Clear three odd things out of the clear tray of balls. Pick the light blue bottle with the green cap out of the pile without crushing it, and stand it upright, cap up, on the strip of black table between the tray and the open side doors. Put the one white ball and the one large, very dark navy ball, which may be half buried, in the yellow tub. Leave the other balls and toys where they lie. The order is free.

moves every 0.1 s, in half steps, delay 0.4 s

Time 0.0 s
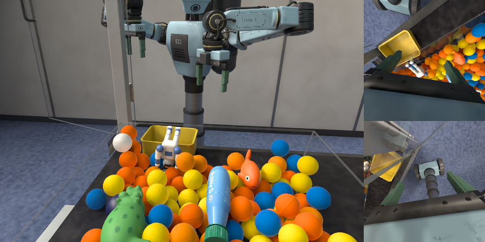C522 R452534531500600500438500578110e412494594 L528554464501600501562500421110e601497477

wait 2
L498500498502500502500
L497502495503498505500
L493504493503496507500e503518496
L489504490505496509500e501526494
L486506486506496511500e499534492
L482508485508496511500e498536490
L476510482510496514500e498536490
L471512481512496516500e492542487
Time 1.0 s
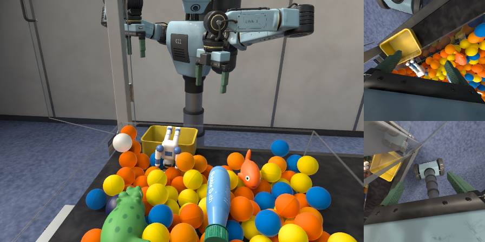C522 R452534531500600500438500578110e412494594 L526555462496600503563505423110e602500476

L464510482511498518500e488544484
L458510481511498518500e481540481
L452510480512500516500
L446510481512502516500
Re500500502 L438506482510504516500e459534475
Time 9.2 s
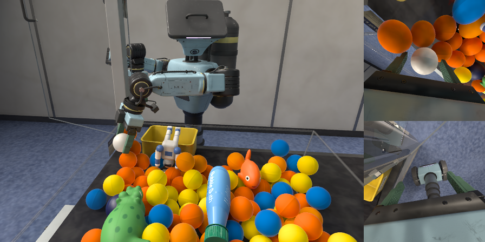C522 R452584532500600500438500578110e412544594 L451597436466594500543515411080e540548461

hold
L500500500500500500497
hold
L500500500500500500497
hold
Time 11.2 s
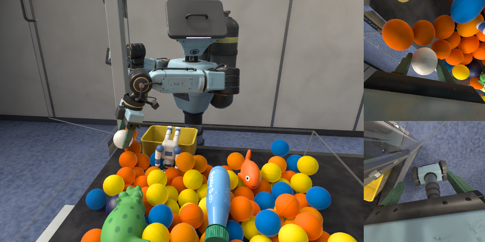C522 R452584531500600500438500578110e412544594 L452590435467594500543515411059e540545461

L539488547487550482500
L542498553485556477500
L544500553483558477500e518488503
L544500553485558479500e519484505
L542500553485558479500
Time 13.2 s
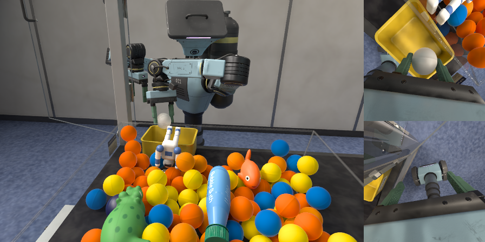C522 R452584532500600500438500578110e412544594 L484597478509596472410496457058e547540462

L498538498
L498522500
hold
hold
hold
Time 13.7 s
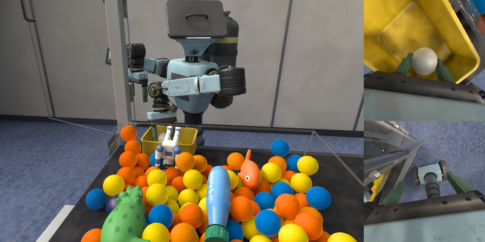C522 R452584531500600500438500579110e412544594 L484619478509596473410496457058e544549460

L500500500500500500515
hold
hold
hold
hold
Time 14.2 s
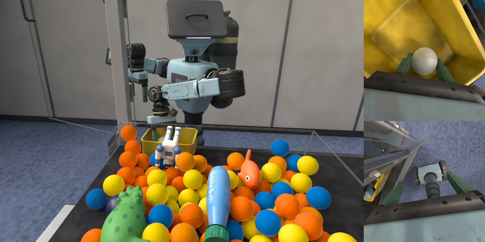C522 R452584531500600500438500579110e412544594 L484621478508596473410496457064e544549460

hold
L500490500
L502474500
L502448502
L500426502e511464510
L500406502e514454512
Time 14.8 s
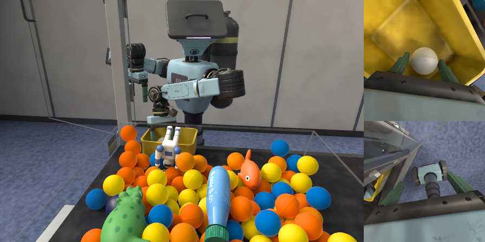C522 R452584531500600500438500578110e412544594 L484621478509596473410496457073e544549460

L502396502e514456514
L500396490e514462512
L494404473497498504506e514468512
L487418441497496508500e519480507
L483434414494496509506e518494503
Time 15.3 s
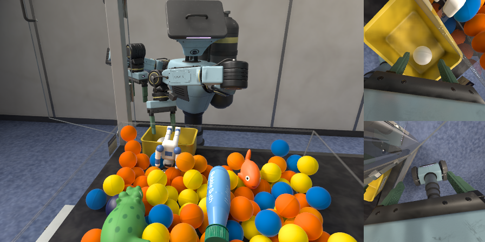C522 R452584531500600500438500579110e412544594 L484602478508596473410496457073e546542462

L479446391494494513500e514500500
L476458381494494515500e509506497
L473476374491494517500e503512494
L473496374491494517500e495516493
L473514372492494515500e489520492
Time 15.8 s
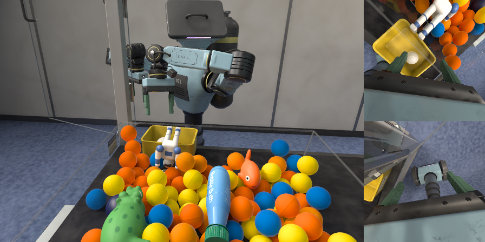C522 R452584532500600500438500578110e412544594 L480578460502596470412488454083e552535464

L473526374491494517500e483524491
L474540385492494515500e481528491
L476550393494496513500e477528492
L477560403494496513500e477534492
L480566410494496513500
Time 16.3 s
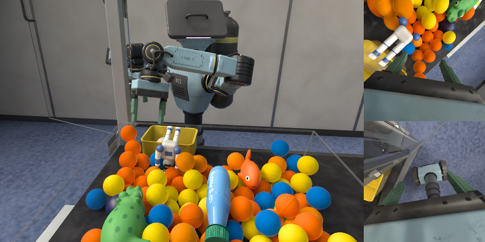C522 R452584531500600500438500578110e412544594 L473576429491593465417474451083e551538463

L481566416494496511500
L482562424496498512500
L487546443496498510500
L491530464
L495516483
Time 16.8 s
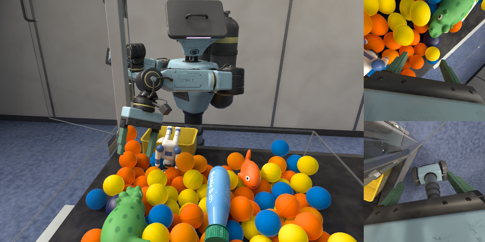C522 R452584531500600500438500579110e412544594 L467592400481590461424461448083e541549460

L495506495498500502500
hold
hold
L497510495500498500500
L494520489
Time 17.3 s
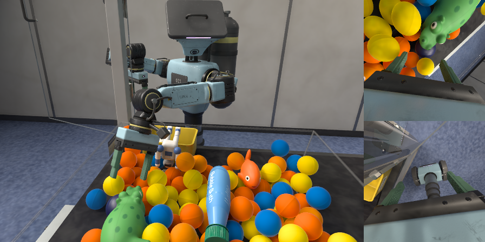C522 R452584531500600500438500578110e412544594 L464599391477588459426457448083e536554460

L489536480500496500500
L484546473500496500500
L482550473500496500500
L486548475
L491542480
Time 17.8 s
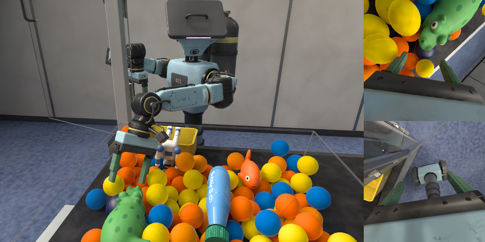C522 R452584532500600500438500579110e412544594 L464602390477588458427457448083e534555460

L493534483
L496530487
L499532492500500500497e449526526
L503528492e489516504
L507522495498498500497e531504483
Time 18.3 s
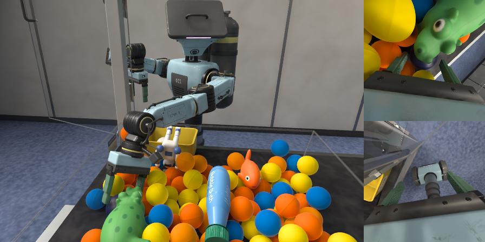C522 R452584532500600500438500578110e412544594 L460613383478588458428456446082e520564464

hold
L505516495500500502497
hold
hold
hold
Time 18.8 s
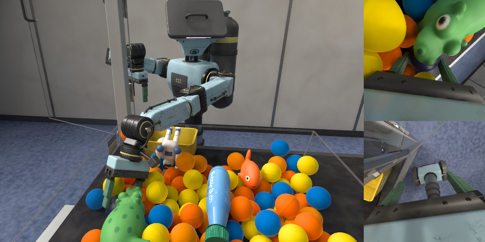C522 R452584532500600500438500578110e412544594 L459616383479588458428457446074e513566467

L503512496
L502506498
L498494500498500502500
L492484501495500503500
L488474500493500505500
L486472500491502505500
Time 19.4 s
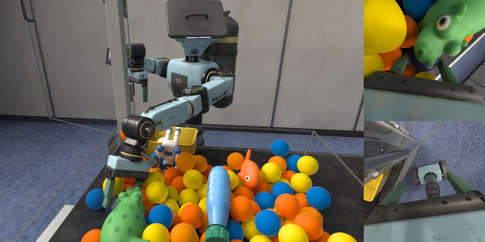C522 R452584532500600500438500578110e412544594 L459616383479588458428457446074e515566466

L485472496491502505500
L483472491491500507500
L483468493493500507500
L484468498493500503500
L483466503496500501500
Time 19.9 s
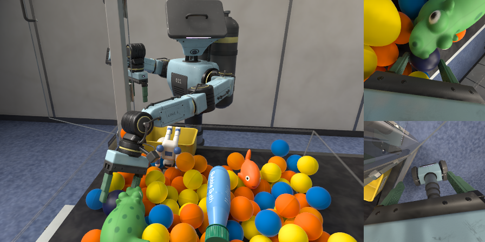C522 R452584532500600500438500579110e412544594 L457612383476586454429453448074e520563464

L485468508
L490468511
L496470514e512474500
L499472516
L501476516
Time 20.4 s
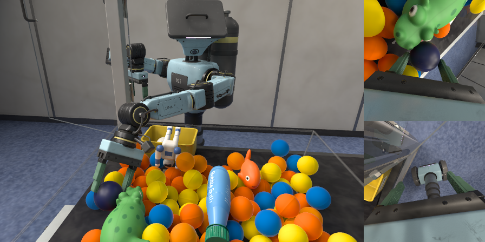C522 R452584531500600500438500579110e412544594 L452602383473582449431447452074e518559465

L499482516
L500488512
L501494508
hold
hold
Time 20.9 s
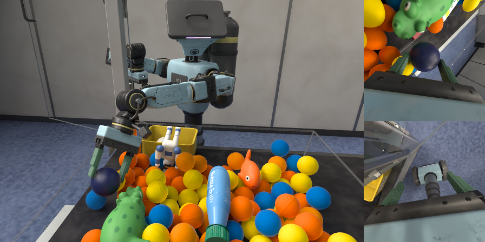C522 R452584532500600500438500578110e412544594 L451596386473582449431447452074e521554465

hold
L499494508
L499486516
L501484518
L501490518
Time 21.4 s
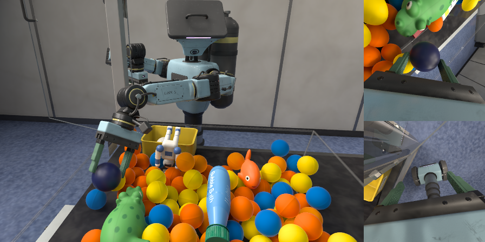C522 R452584531500600500438500578110e412544594 L451594388473582449431447452074e523553464

L501494518
L501496516
L502496514
L502498512
hold
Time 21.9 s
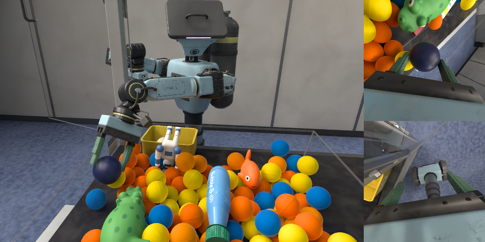C522 R452584531500600500438500578110e412544594 L451591392473581449431446452074e527551463

hold
hold
L500500502
L500500500
L499504494
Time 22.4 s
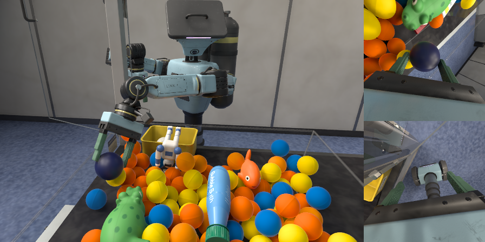C522 R452584531500600500438500578110e412544594 L452590394473582449431446452074e530549463

L498508486
L497512479
L497514477
L497514481
L499514484
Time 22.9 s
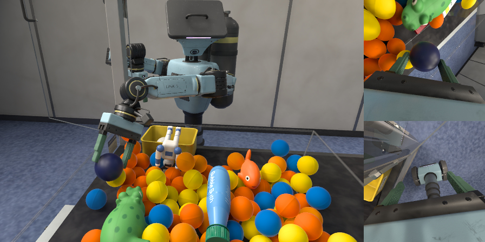C522 R452584531500600500438500579110e412544594 L452591393473582449431447451074e528550463

L498512490
L499508492
hold
L500500498
L498498498
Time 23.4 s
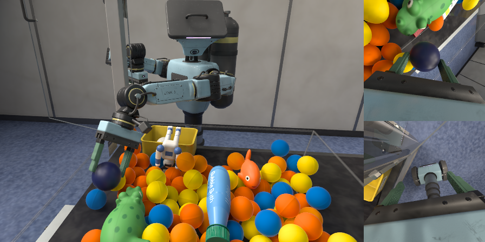C522 R452584531500600500438500579110e412544594 L451594388473582449431447451074e524553464

L498498498
L498498498
L501498496
L500498498
hold
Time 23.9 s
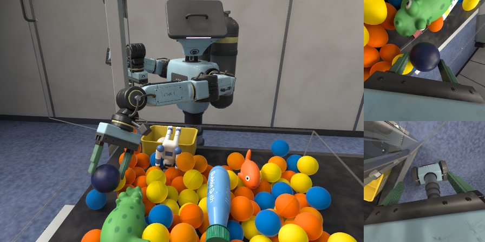C522 R452584531500600500438500578110e412544594 L451595387473582449431447451074e522554464

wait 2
L500496498
L501490496
L499474494
L501458496
R500500500 L504444511500502498500
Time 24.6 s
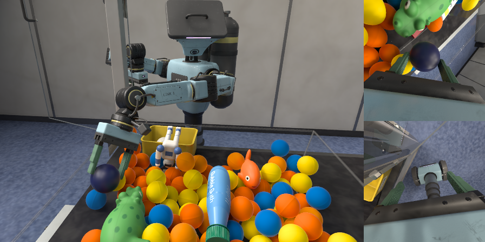C522 R452584531500600500438500578110e412544594 L451594387473582449431447452074e521554465

L510436528501502496500
L521446550503502494500e556456489
L530464567504502490500e577456488
L542476581504504488500e585464487
L549480599506504489500e590468492
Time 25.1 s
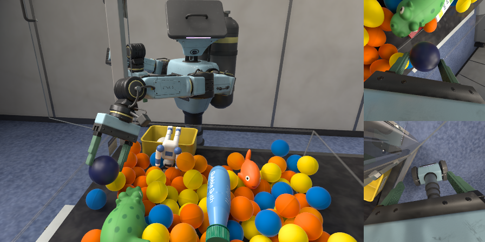C522 R452584531500600500438500579110e412544594 L451584388473582450430447452074e521549466

L558480610508504487500
L559480616508506485500
L561482615508506485500
L565488615507506483500e560486505
L567490614507506483500e553486508
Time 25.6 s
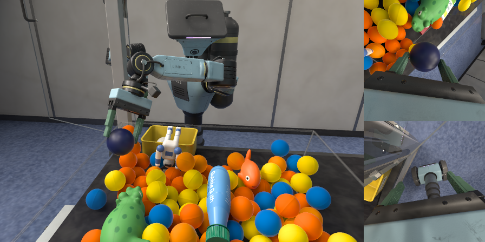C522 R452584531500600500438500578110e412544594 L462575409479586453424456453074e544539463

L567490614508504485500e547490509
L569492614508504485500e543494509
L573496615509506483500e539494508
L570506610509506483500e531496507
L561522605508504485500e521498505
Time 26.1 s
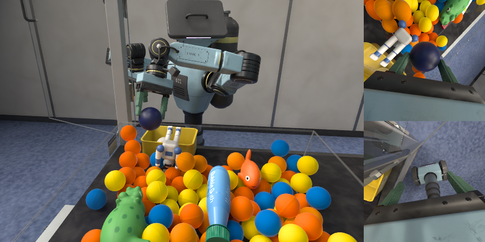C522 R452584531500600500438500578110e412544594 L480571440489590458416469455074e560536464

L546542592508504487500e508502501
L527562575506504487500e492502497
L510576552506504489500
L502582527
L499584504503500496500
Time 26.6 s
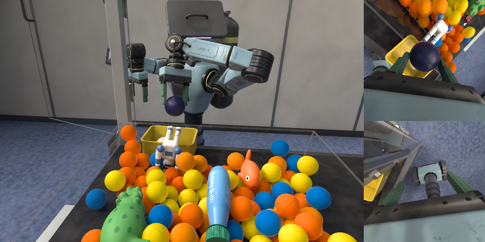C522 R452584531500600500438500578110e412544594 L497572467498593463411482458074e567535466

L498584488502500498500
L497584479e500534488
L497582477e502532490
L497572479e499528492
L497558483
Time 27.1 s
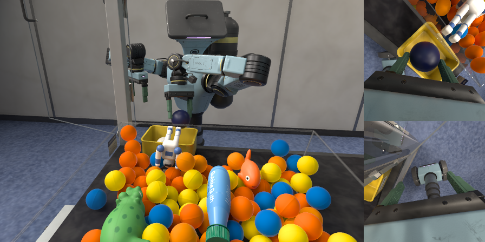C522 R452584531500600500438500578110e412544594 L500594478505594466409490459074e564541462

L498542488
L499528494
L499514496
L500506498
hold
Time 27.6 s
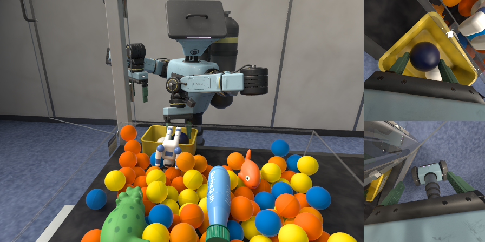C522 R452584531500600500438500579110e412544594 L500613473505594467409491459074e564548460

hold
hold
L500498500500500500511
hold
L500500500
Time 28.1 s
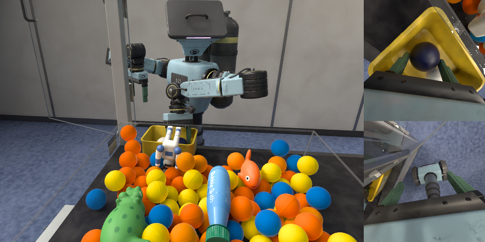C522 R452584531500600500438500579110e412544594 L500616472505594467409490459074e564549460

hold
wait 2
L499490504
L501474508
L502450512
L503428521
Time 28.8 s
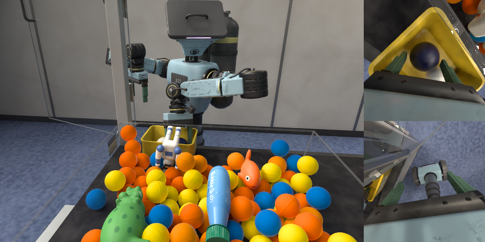C522 R452584531500600500438500578110e412544594 L500616472505594467409490459085e564549460

L504410525
L504400525e501452516
L506406513500502498500e510458516
L511416492502506498496e520478513
L522440451505512497500e541508507
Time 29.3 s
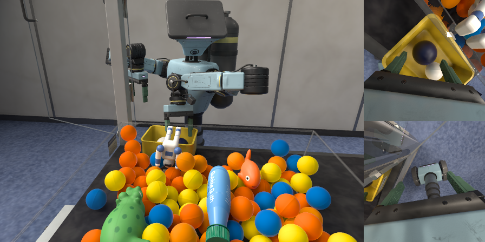C522 R452584531500600500438500578110e412544594 L500603476504594467409490459085e565543462

L528462413507516495500e552528502
L533480390507520495500
L535488378507522495497
L536494374507522495500
L536500372505522495500
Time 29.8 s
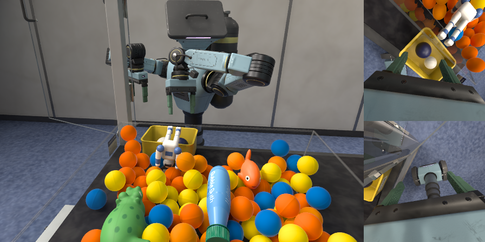C522 R452584532500600500438500579110e412544594 L503581471504595469406492466081e573541464

L536504372505524495500
L536508374505524495500e498506498
L533510378505522497500e488496496
L533512382505522497500e481494495
L530518387503522496500e471494491
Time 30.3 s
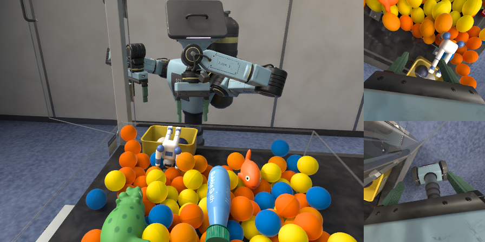C522 R452584531500600500438500578110e412544594 L511579441502597475401498483078e580549464

L529522391502520498500e459492488
L526522399502518498500
L524520409502516498500
L517516430500514498500
L509510455500508498500
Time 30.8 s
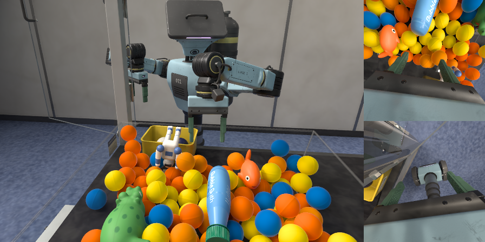C522 R452583531500600500438500578110e412544594 L521582406500598482400502507078e574548462

L504506476498504498500
L501502492
hold
hold
L498510498
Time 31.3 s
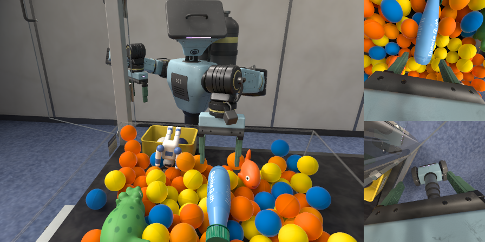C522 R452584531500600500438500579110e412544594 L526586388499599485402502518078e561548460

L499520496500498500500
L499536492500496498500
L498546490500496498497
L498552490
L499550492
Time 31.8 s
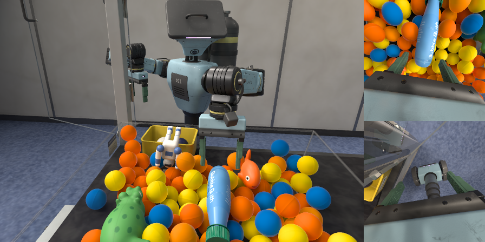C522 R452584531500600500438500579110e412544594 L526587387500599484402503519078e561548460

L501544494500498500500
L499534494
L499524496500500500500
L500516498
hold
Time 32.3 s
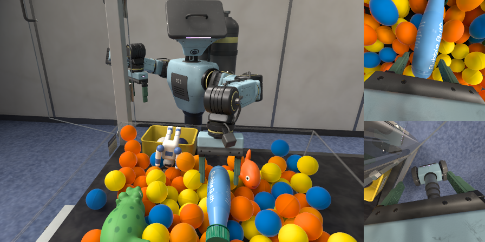C522 R452584531500600500438500578110e412544594 L526600384501599485401504516075e560554459

hold
L500500500500500500497
hold
L500500500500500500497
hold
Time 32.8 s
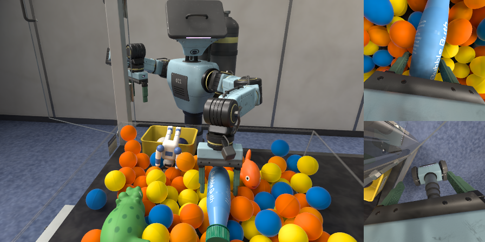C522 R452584531500600500438500578110e412544594 L526605384501599485401504516075e559555458

L500500500500500500497
hold
L500500500500500500497
hold
L500500500500500500497
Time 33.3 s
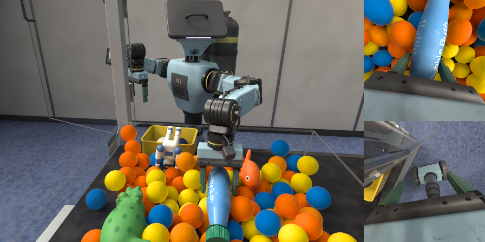C522 R452584531500600500438500579110e412544594 L526605384501599485401504516067e559555458

hold
L500500500500500500497
hold
L500500500500500500497
hold
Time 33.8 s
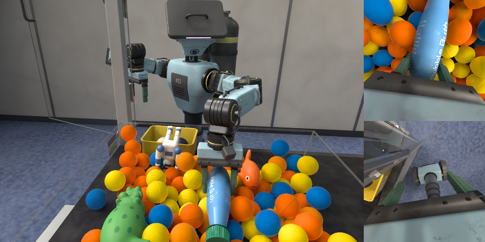C522 R452584531500600500438500578110e412544594 L526605384501599485401504516061e559555458

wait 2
L500492500
L500482502
L499466504e499478504
L501450508
L503434517
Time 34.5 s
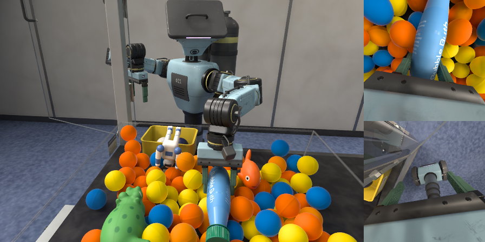C522 R452584531500600500438500578110e412544594 L526605384501599485401504516058e559555458

L504424525
L505418533494502501500
L502420537486504502500
L503436533473508502500
L502456529461510504500
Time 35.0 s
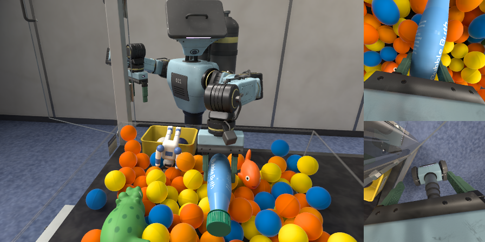C522 R452584531500600500438500578110e412544594 L526592386501599485401504516058e561549460

R504498499498502498500 L502468527448514508500
R510496498495502493500 L500470526440516509500
R521494497492504485500 L497470530436518508500
R529492494490508476496 L495468532434518508500
R536490491485510469500 L495466534434518508500
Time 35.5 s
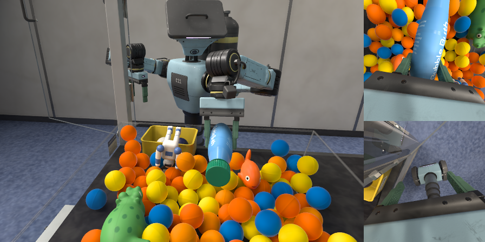C522 R452584531500600500438500579110e412544594 L527576394498594466402505520058e578549463

R542488490483510467500 L497466534436520508500e556578543
R542486490483510467500 L496466536436520508500e549582546
R544486491483510465496 L496464538434518510500e541580549
R542486492483510465500 L495464542436520510500
R540484492483510465500 L493468543440522507500
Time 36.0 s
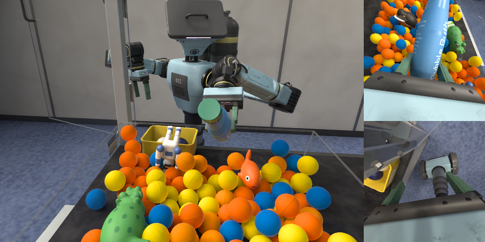C522 R459581530520597489445521581106e408550597 L526566403479552417406513532058e602572474

R540482490483510467500 L488474549449532504500
R540484490483510467495 L479486553459546502500
R540482490483510465500 L475494559470556497500e534526566
R540480488483510465500 L470500562477562494500
R540478480483510467500 L470498562481564495500
